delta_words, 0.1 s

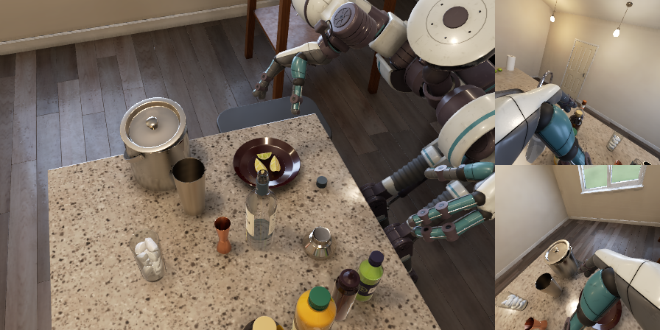R 79 767 868, -37 73 -57, -60 28 75, 119, tips 21 -14 152, 30 130 154, 6 130 155. L 328 659 483, -76 58 29, 44 12 89, 119, tips 21 13 152, 30 -130 154, 6 -130 154. Camera 1107, 0 76 65, 100 -1 0

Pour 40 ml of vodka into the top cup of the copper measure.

R right 3 down 36 near 40 tipnear 2 cw 1 tipleft 5t500500500i500500500m500500500 L left 1 tipaway 0
